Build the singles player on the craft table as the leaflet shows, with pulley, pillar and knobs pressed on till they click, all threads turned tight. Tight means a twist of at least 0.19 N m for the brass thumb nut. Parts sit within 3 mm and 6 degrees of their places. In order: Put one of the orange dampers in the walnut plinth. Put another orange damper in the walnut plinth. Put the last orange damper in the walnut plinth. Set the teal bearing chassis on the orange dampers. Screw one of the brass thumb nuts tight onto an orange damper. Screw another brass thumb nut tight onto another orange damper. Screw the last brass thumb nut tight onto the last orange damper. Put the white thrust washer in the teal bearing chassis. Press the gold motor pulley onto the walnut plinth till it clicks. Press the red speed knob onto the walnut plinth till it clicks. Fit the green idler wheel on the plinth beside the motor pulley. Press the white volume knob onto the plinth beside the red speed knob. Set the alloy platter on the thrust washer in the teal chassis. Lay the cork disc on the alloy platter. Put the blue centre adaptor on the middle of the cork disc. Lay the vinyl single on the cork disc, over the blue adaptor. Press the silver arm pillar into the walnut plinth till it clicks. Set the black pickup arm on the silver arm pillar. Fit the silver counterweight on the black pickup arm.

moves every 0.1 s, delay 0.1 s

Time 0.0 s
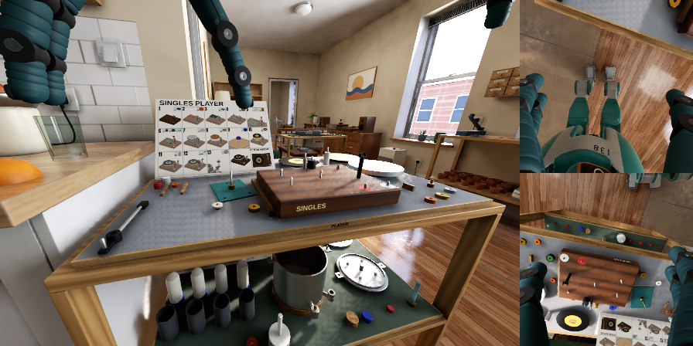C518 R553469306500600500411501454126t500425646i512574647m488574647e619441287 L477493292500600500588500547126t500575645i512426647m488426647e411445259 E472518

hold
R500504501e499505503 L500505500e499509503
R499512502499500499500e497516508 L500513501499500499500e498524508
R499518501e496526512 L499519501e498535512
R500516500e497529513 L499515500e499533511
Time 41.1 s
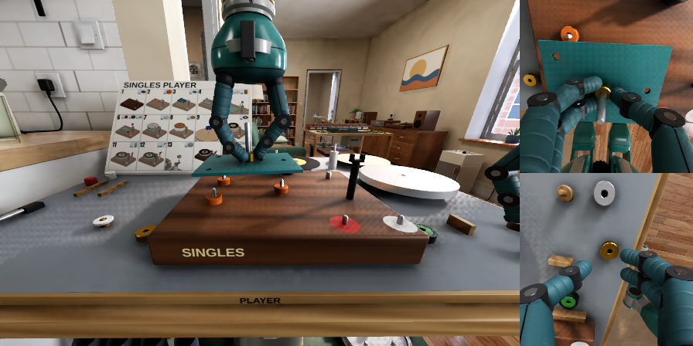C519 R582527291501600498526497403030t500475646i512523647m488523647e633450243 L496511311500600500600500502006t500511644i512487646m488489646e421459301 E500519

hold
Li500518492m500513495
R500502500 L500500501
R502509499 L499505506501500500500
R504516497 L498510511501501501500
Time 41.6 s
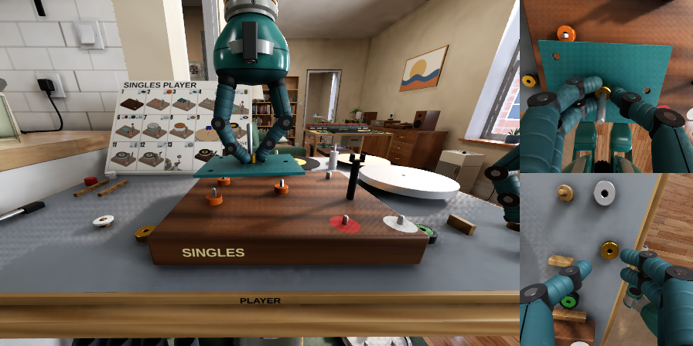C519 R582527291501600498526498403030t500475646i512523647m488523647e633450243 L496511311500600500600500501006t500511644i512487646m488489646e422459301 E500519

R503517498 L498512510
R501514499 L499511507500501501500
R500511500 L500510503501501501500
R500509500 L500509501
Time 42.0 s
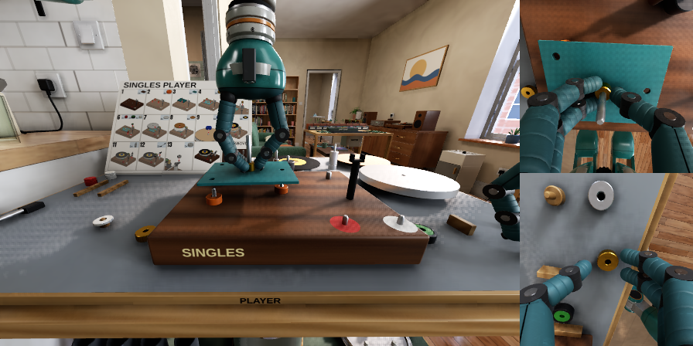C519 R583534291501600498526497403030t500475646i512523647m488523647e634452244 L495516315499600500600501500006t500511644i512487646m488489646e422461301 E500519

R500505500 L500507500
L500505500
L500503500
hold
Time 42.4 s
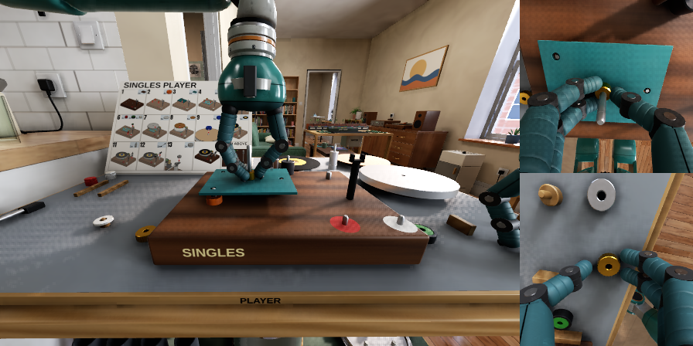C519 R583536291501600498526498403030t500476645i512523647m488523647e634453244 L495520316498600501600502499006t500512644i512488646m488489646e423463301 E500519

hold
L500503500
L500507500
L500506500
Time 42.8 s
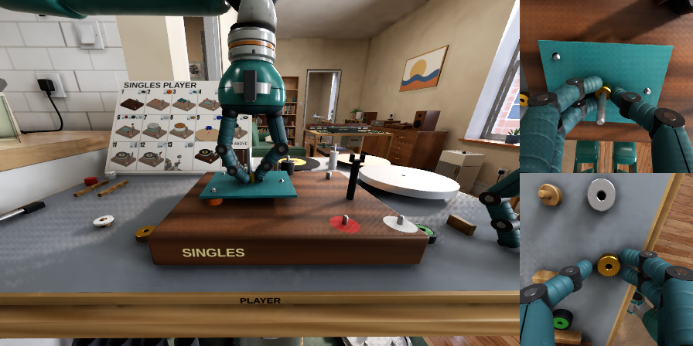C519 R583536291501600498526498403030t500476645i512523647m488523647e634453244 L495521316498600502600502499006t500512644i512488646m488489646e423464301 E500519

hold
hold
R500501499499501500500t500505500i500495500m500495500
hold
Ri500495500m500495500
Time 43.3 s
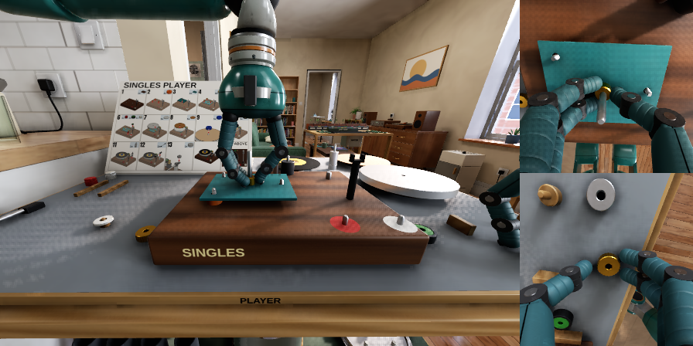C519 R583536291501600498525498403026t500477646i512520647m488520647e634453244 L495522316498600501600502499006t500511644i512488646m488490646e423464301 E500519

Rt500506500i500494500m500495500
Ri500494500m500495500
Rt500506500i500494500m500495500
Rt500507499i500494500m500495500
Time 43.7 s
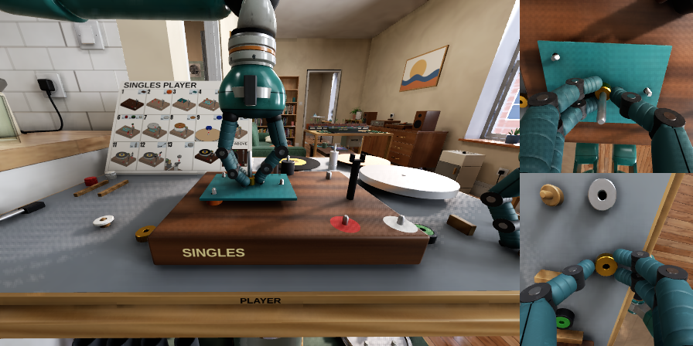C519 R583536291501600498525498403019t500478646i512514647m488515647e634453244 L495522316498600501600502499006t500511644i512488646m488490646e423464301 E500519

R501502498t500505499i500494500m500495500
R501500498t500505498i500498499m500498499 Lt500487494i500514494m500510496
R500489498t500509497i500497498m500496498 Lt500495498i500505498m500503499
R497476500499499500500t500511496i500495497m500495497 Lt500501500i500499500m500499500
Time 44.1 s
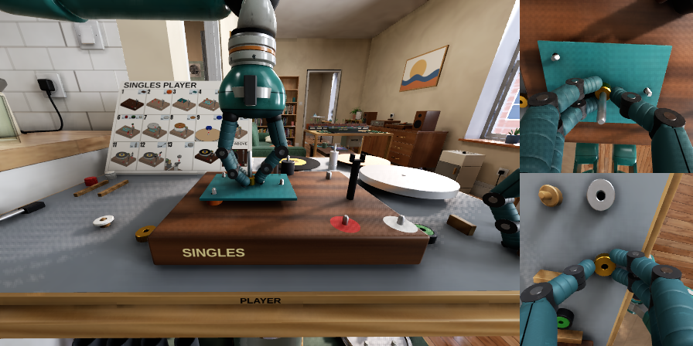C519 R583535291501600498525497403016t500480646i512512647m488513647e634453244 L495522316498600501600502499006t500512644i512487646m488489646e423464302 E500519

R489464504500497500500i500494497e497488502 L500500500t500502500i500498500m500498500
R479459507500495500500i500493497m500493497e494494514 Lt500503500i500497500m500497500
R467462510500492500500e491502528 L500498500t500504500i500496500m500496500
R459469512500489500500 L500494500t500510500i500491500m500489500
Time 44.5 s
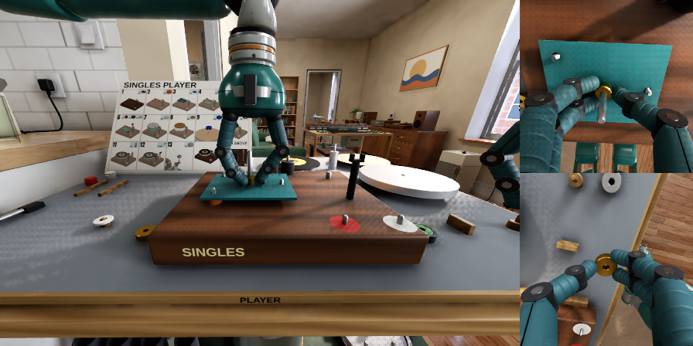C519 R576520293501600498530498405014t500481646i512512647m488514646e633450246 L495522316498600501600502499012t500515645i512484647m488487646e423464302 E500519

R454476514501488500500 L499488500i500493500
R451480515501488500500 L498480500t500506501m500493501
R449483515500488500500 L493471498500498500500i500499500
R449483515500488500500 L486465495499494500500
